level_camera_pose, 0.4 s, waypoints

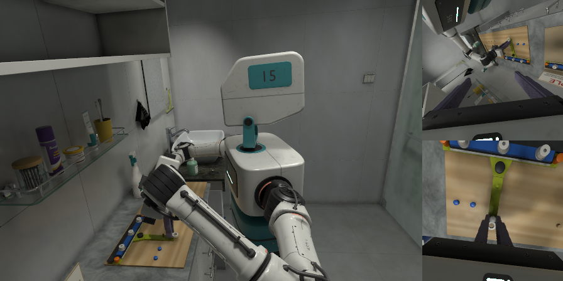R -224 722 909, -1 100 -1, 13 1 99, 18. L -169 342 616, -28 48 83, -32 77 -55, 128. Base. Camera 765, -2 33 94, 100 7 0
R444681477499600499513501599018 L458585404472548583468577445128 B500500500

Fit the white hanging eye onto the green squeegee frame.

R445682477499600500513500599009
